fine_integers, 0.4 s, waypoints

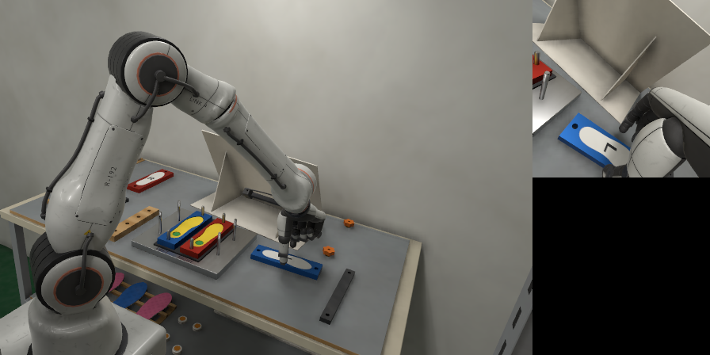R 584 -214 63, 3 0 -100, 100 7 3, 41, tips 22 23 176, 21 109 178, 9 62 106, -14 57 93, -30 56 85. Base. Camera -344 -496 683, 85 34 -39, 42 -90 11
58358,-21447,6324,21329,22822,308,4123,2156,2308,17609,2127,10926,17761,896,6198,10559,-1359,5694,9340,-3041,5564,8474,0,0,0

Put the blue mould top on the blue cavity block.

58395,-21238,3386,21264,22753,417,4139,2163,2285,17609,2123,10927,17758,896,6200,10572,-1360,5692,9349,-3004,5542,8546,-9,4,1
